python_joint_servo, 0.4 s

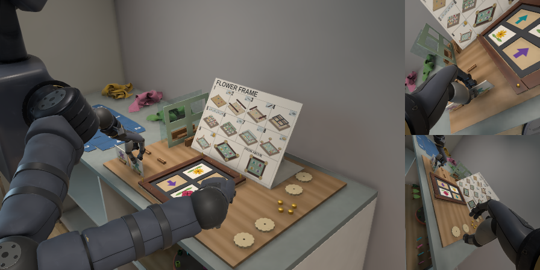R joints 113 136 -117 121 124 -57 -79, 292 -431 206, 37 17 -91, 61 69 38, 48, tips 15 15 125, 23 78 126, 6 78 125, -10 40 66, -21 39 60. L joints 29 44 -65 129 11 -86 71, 407 133 66, -3 0 -100, -100 1 3, 0, tips 15 -39 124, 24 -53 126, 6 -54 125, -10 -40 64, -21 -39 58. Torso joints 753. Base. Camera -170 -944 748, 58 69 -44, 75 -66 -5
right.servo_j([1.975, 2.377, -2.045, 2.108, 2.163, -0.990, -1.375])
right.gripper.move(0.048)
right.move_thumb(0.015, 0.015, 0.125)
right.move_index(0.023, 0.078, 0.126)
right.move_middle(0.006, 0.078, 0.125)
right.move_ring(-0.010, 0.040, 0.066)
right.move_little(-0.021, 0.039, 0.060)
left.servo_j([0.511, 0.762, -1.139, 2.249, 0.192, -1.496, 1.235])
left.gripper.move(0.000)
left.move_thumb(0.015, -0.039, 0.124)
left.move_index(0.024, -0.053, 0.126)
left.move_middle(0.006, -0.054, 0.125)
left.move_ring(-0.010, -0.040, 0.064)
left.move_little(-0.021, -0.039, 0.058)
torso.move(0.753)
base.move(0.000, 0.000, 0.000)

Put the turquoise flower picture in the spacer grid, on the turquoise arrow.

right.move_thumb(0.015, 0.014, 0.125)
left.servo_j([0.514, 0.762, -1.136, 2.254, 0.197, -1.502, 1.234])
left.move_thumb(0.016, -0.049, 0.121)
left.move_index(0.022, -0.046, 0.123)
left.move_middle(0.006, -0.049, 0.123)
left.move_ring(-0.010, -0.040, 0.059)
left.move_little(-0.021, -0.040, 0.055)
